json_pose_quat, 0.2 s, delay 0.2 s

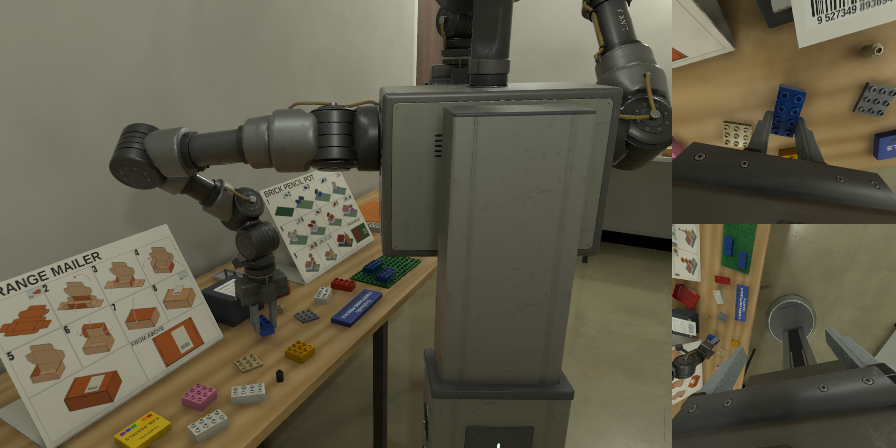R 317 6 485, 0 0 -100, 0 -100 0, 110. L 189 440 45, 0 0 -100, 56 -83 0, 30. Base. Camera -822 207 633, 95 6 -32, 5 -100 -3
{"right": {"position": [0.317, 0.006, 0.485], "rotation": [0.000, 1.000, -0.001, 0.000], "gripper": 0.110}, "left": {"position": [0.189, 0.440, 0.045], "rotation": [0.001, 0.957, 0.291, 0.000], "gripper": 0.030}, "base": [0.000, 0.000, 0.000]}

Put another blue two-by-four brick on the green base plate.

{"left": {"position": [0.249, 0.395, 0.079], "rotation": [-0.002, 0.941, 0.339, 0.000], "gripper": 0.000}}
